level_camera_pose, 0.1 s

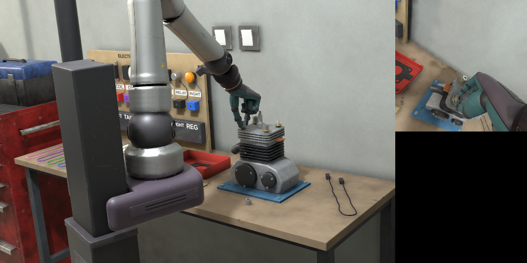R 110 433 1674, -1 100 0, 71 1 71, 4, tips 15 33 124, 16 60 125, 7 44 63, -10 41 57, -21 41 51. Base. Camera 1451, -2 26 97, 100 7 0
R527608669499600500571501571004t500500500i500500500m500500500r500500500l500500500 B500500500

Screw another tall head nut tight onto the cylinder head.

R527608669500600500586500551000t502514496i502485495m500501499r499501500l500501500
